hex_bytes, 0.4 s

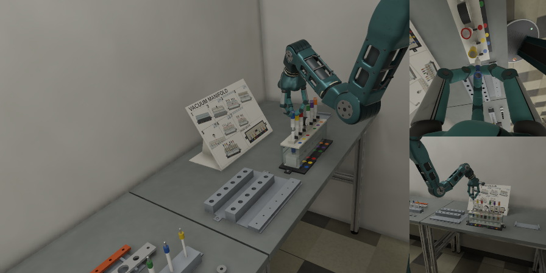R 263 444 1088, -1 100 0, 9 0 -100, 10, tips 0 -13 151, 12 7 151, -12 7 151. Base. Camera 674, -6 41 91, 99 15 0

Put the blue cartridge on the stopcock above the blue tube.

8017FD87681B808800FFF800800800800800800800800800800800800
